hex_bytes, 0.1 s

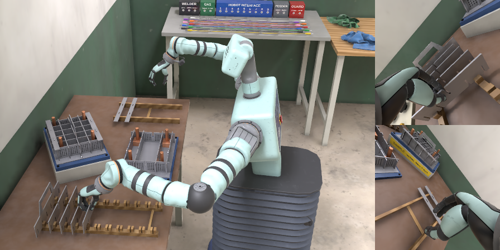R -132 934 1910, 0 100 0, -98 0 -21, 31, tips 13 17 104, 18 61 105, 3 61 105. L -334 1040 1159, -9 100 2, 100 9 -3, 0, tips 13 -33 104, 18 -45 105, 3 -46 105. Base. Camera 1105, 0 52 85, 100 0 0

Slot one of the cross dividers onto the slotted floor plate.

8008008008008008009CF8008008008008008008008008008097EA7118018257E2FFF800800800800800800800800800800800800
